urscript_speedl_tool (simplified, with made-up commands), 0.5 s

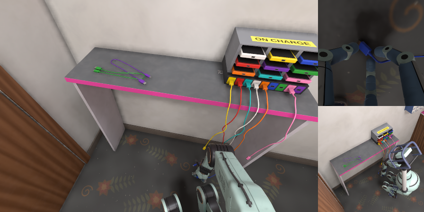R 322 1216 297, 5 100 -2, 99 -5 -14, 27, tips 0 -33 147, 14 8 146, -14 7 147. Base. Head -15 50. Camera 1253, 0 77 64, 100 0 0

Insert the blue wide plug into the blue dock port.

speedl(in_tool([0.002, 0.002, 0.023, 0.09, 0.01, -0.06]), a=5)
rq_move(207)
set_thumb([0.000, 0.000, 0.000])
set_index([0.000, 0.000, 0.000])
set_middle([0.000, 0.000, 0.000])
set_base([0.000, 0.000, 0.000])
set_head([0.00, 0.00])
